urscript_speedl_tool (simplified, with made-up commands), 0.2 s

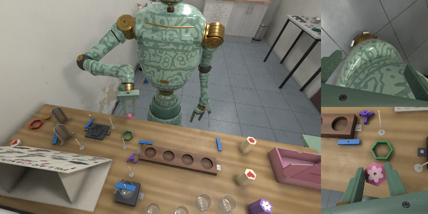R -144 584 505, 8 76 -64, -99 0 -12, 35. L 346 1049 844, -25 90 -35, -78 -40 -48, 110. Base. Camera 1522, 2 72 69, 100 -3 0

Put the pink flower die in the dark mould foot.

right: speedl(in_tool([0.059, 0.182, -0.102, 0.14, 0.01, -0.17]), a=5)
right: rq_move(197)
left: speedl(in_tool([0.000, 0.000, 0.000, 0.00, 0.00, 0.00]), a=5)
left: rq_move(0)
set_base([0.000, 0.000, 0.00])
